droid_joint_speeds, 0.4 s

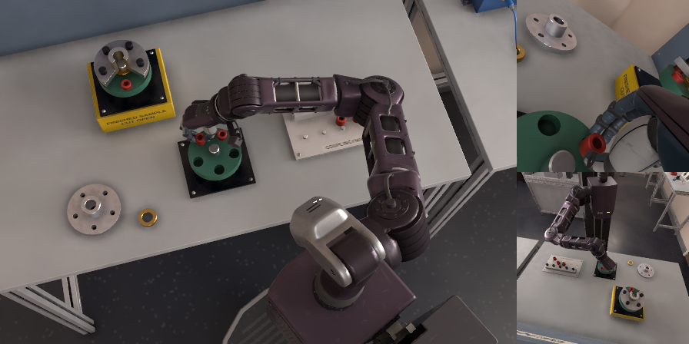R joints 59 41 -63 108 60 -65 19, 504 -57 932, -3 5 -100, 74 67 1, 15, tips 13 25 104, 20 53 105, 6 52 105, -8 36 47, -18 35 42. Torso joints 674. Base. Camera -19 200 2195, 28 -23 -93, -62 -78 0

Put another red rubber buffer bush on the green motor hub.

[-0.03, -0.01, -0.01, -0.01, -0.03, 0.02, 0.00, 1.00, 0.000, 0.000, 0.000, 0.000, 0.000, 0.000, 0.000, 0.000, 0.000, 0.000, 0.000, 0.000, 0.000, 0.000, 0.000, 0.000, 0.000, 0.000, 0.000]
